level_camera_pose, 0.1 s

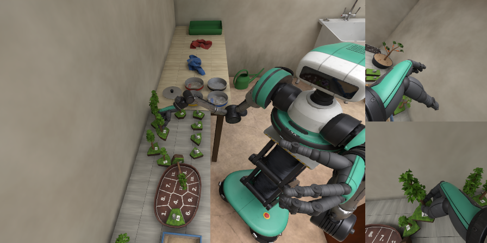R -157 784 673, -28 72 -64, -92 -1 40, 0, tips 14 37 124, 16 57 125, 7 45 63, -10 43 56, -22 42 51. L 176 320 167, -95 2 32, 32 13 94, 96, tips 15 12 123, 21 -106 124, 4 -106 125, -13 -107 122, -28 -104 102. Base. Camera 1001, -4 74 67, 100 5 0
R461696418472572436408499540000t500500500i500500500m500500500r500500500l500500500 L544580292405502532532513594096t500500500i500500500m500500500r500500500l500500500 B500500500

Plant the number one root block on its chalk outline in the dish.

R464691406472572436408500540000t502513496i502488496r500499500l501500500
